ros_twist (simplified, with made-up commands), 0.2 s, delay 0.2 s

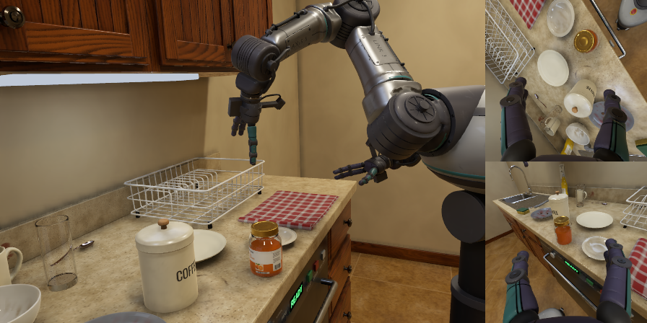R 270 116 176, -3 96 -26, 100 3 -3, 83, tips 0 -50 96, 8 49 97, -8 49 97. L 202 392 294, 43 2 -90, -90 0 -43, 83, tips 0 50 96, 8 -49 97, -8 -49 97. Camera -458 602 408, 94 -29 -21, -30 -95 -6

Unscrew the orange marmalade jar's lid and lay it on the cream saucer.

right_twist: {linear: {x: -0.043, y: 0.175, z: -0.121}, angular: {x: 0.23, y: -0.01, z: -0.30}}
right_gripper: {position: 0.083}
right_thumb: {thumb_x: 0.000, thumb_y: 0.000, thumb_z: 0.000}
right_index: {index_x: 0.000, index_y: 0.000, index_z: 0.000}
right_middle: {middle_x: 0.000, middle_y: 0.000, middle_z: 0.000}
left_twist: {linear: {x: 0.053, y: -0.060, z: -0.180}, angular: {x: 0.40, y: 0.59, z: -1.46}}
left_gripper: {position: 0.083}
left_thumb: {thumb_x: 0.000, thumb_y: 0.000, thumb_z: 0.000}
left_index: {index_x: 0.000, index_y: 0.000, index_z: 0.000}
left_middle: {middle_x: 0.000, middle_y: 0.000, middle_z: 0.000}
